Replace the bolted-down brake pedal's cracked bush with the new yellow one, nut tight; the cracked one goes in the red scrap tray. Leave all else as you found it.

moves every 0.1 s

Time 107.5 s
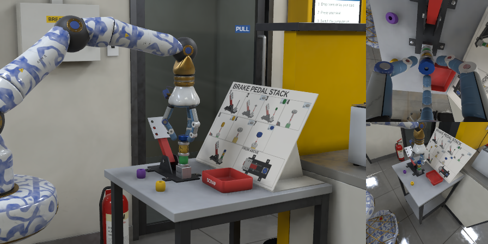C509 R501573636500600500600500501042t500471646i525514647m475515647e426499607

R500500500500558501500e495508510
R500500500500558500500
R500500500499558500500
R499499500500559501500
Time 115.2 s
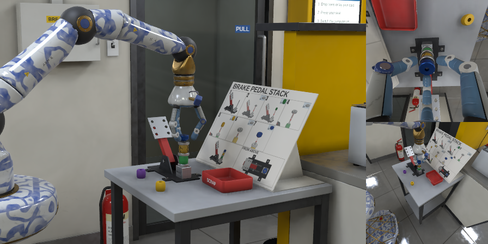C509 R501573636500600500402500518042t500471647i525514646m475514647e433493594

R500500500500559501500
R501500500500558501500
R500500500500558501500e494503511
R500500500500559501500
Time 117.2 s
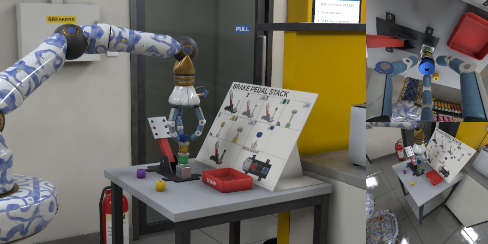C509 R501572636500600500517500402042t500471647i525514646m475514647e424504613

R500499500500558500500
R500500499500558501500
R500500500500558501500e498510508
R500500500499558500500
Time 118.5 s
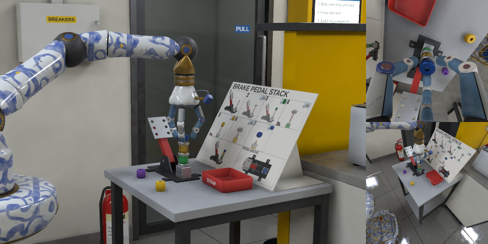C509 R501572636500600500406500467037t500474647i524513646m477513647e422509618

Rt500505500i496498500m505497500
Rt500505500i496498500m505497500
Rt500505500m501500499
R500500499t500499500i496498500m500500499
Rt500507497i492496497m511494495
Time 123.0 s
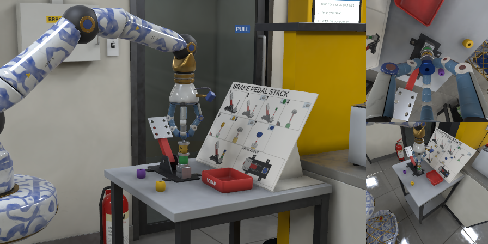C509 R501571636500600500411500455026t500480646i518510646m481510647e435493591

R500483497500503500500
R501488486500509500500
R503498474500516500500
R505512462500526501500
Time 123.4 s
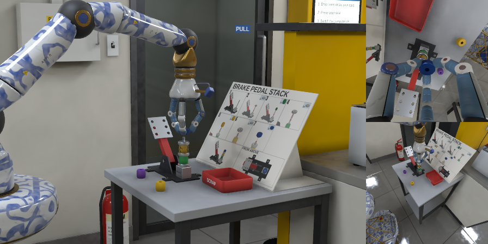C509 R502568628500600500404500472026t500480646i518510646m481510647e434489588

R506523454500536501500
R506531452500543500500t500515493i482491490m521488488
R505534453499546500500t500517492i480490489m523487487
R505536456499545501500t500519491i478488487m525486485e503502498
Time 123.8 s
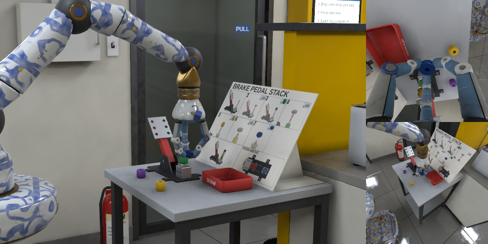C509 R505581608500600500406500535026t500480646i518510645m481510647e434486583

R505538458500543501500e507506500
R505539463500538500500e510509500
R503539469499531500500e512512501
R502533481499520500500e510512502
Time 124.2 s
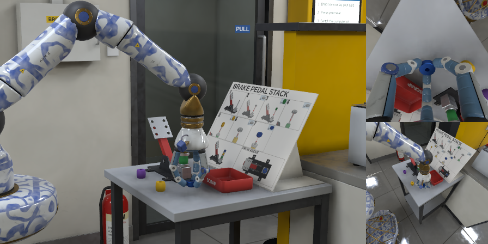C509 R506598593499600500436500577025t500480646i518510645m481510647e438490583

R501523493500509500500e507509503
R500511499500503499500
Rt500513494i484492492m519489490
hold
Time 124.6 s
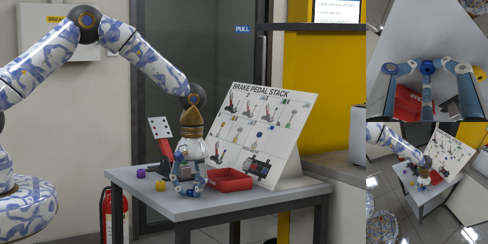C509 R506602593500600500440500580026t500480646i518511645m481510647e440493584

R500500500m519490490
Rt500510496i488494494m514492493
Rt500503499i496498498m505497498
Rt500499500i501500500m499500500
Rt500499500i501500500m499500500
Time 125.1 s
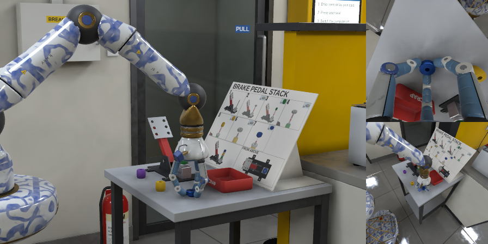C509 R506602593500600500440500580029t500479646i520511646m480511647e440493584

Rt500498500i501501500m499501500
Rt500498500i501501500m498501500
Rt500494500i505503500m495503500
Rt500492500i507504500m492505499
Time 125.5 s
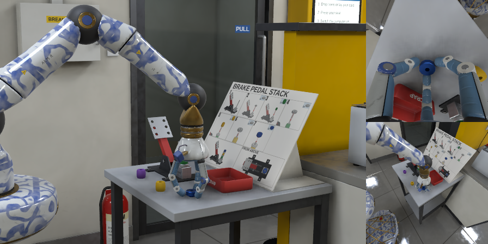C509 R506602593500600500440500580037t500474647i523513646m476513647e440493584

Rm495503500
Ri503502501
R500498500
R500488500t500499500
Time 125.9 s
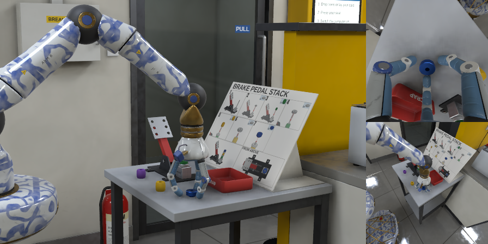C509 R506602593500600500440500580047t500469646i527516647m473516647e440493584

R500475503
R498464513
R497458524
R495458535
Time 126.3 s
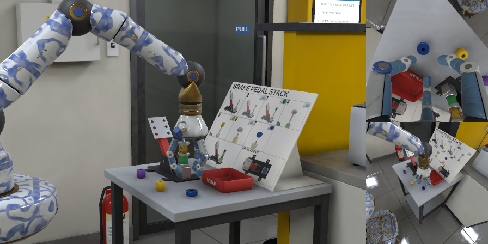C509 R506586600501600500440501580047t500468647i527516647m473516647e434488584

R495462542500500501500
R494469547
R494473550
R493479553e497511521
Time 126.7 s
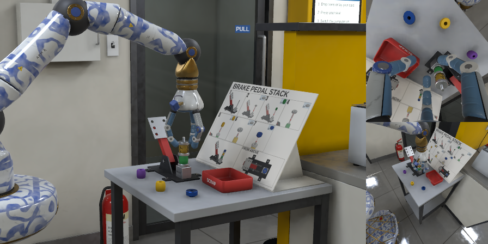C509 R503572620500600500440501580047t500468647i527516647m473516647e431487589

R494486552e500515523
R495499541e502515519
R497511526
R499518513
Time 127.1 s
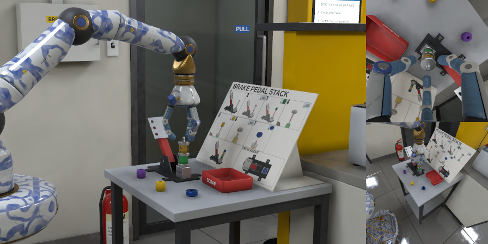C509 R501573636500600499440501580047t500468647i527516647m473516647e431494597

R499518505
R500511500
R500504499
hold
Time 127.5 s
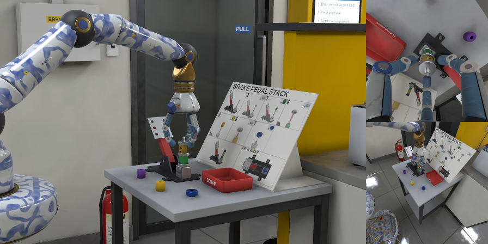C509 R501577636500600500440500580047t500468647i527516647m473516647e432495598

hold
Rt500503500i497498500m503498500
Rt500505500i495497500m505497500
R499499500t500505500m505497500
Rt500505500i495497500m506497500
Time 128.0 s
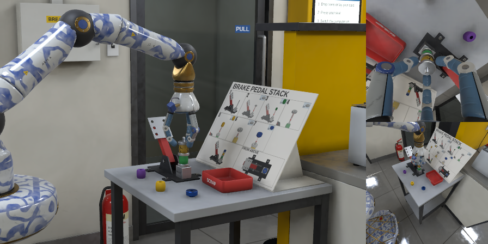C509 R501577636500600500440500580037t500474646i523513647m477513647e432495598

Rt500505500i495497500m506497500
Rt500505500i495497500m506497500
Rt500501500i499499499m502499499
Rt500508496i488493494m512493493
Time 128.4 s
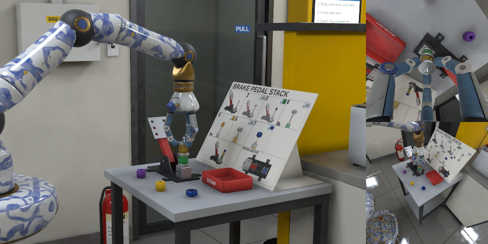C509 R501577636500600500440500580031t500476647i520512647m480511647e431495598

Rt500517492i478487487m523487486
Rt500523488i471483481m529483480
R500498499m528484481
R499491499i472484482m528484482
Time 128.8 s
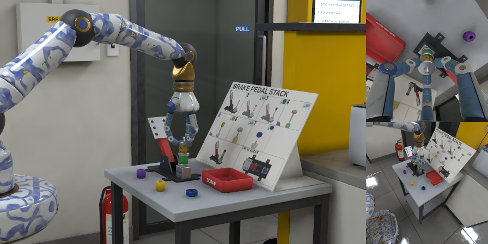C509 R501577636500600500440500580027t500478646i519511646m482510646e432495598

R499482499
R499478498
R500478495
R502486484
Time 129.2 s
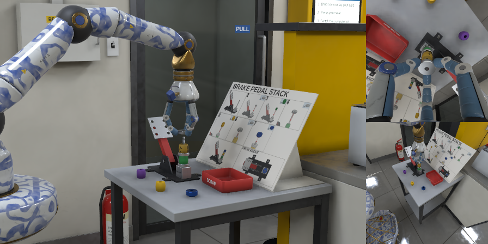C509 R501568635500600500440500580027t500478646i519511646m482510646e430492596

R504496472
R505507460
R506516453
R507521451e502492485
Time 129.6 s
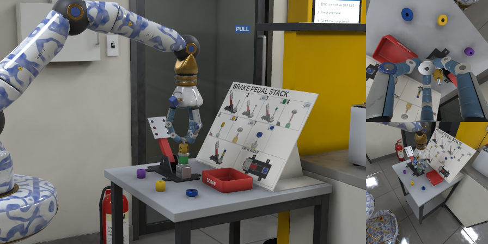C509 R503572617500600500440500580027t500478646i519511646m482510646e430487589

R507523451e504495487
R506525453
R505525456
R504521465
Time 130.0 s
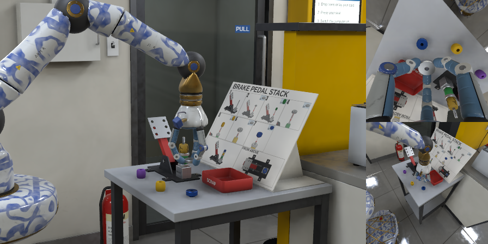C509 R506583597500600500440500580027t500478646i519511646m482510646e433486583

R503516475
R502509487i473483482
hold
R500500500
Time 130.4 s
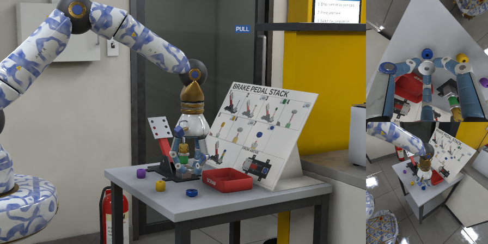C509 R506586593500600500440500580027t500478646i519511646m482510646e435487581

hold
R500501500
R500509501
R499518502
R500525502
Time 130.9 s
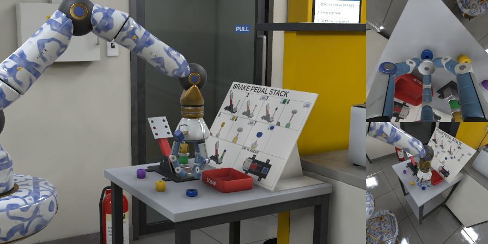C509 R506590593500600500440500580027t500478646i519511646m482510646e436488582

R500525501
R499521500
R499514500
R500507500
